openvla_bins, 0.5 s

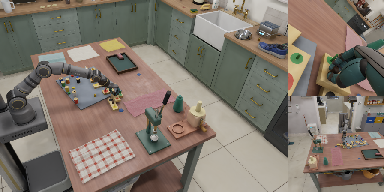R -213 -17 1609, -1 74 67, 97 -14 17, 5, tips 14 31 103, 20 49 105, 4 50 105. Base. Camera 1084, 4 -76 -65

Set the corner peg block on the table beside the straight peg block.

128 127 127 128 129 128 34 127 117 132 129 136 130 128 136 131 128 128 128
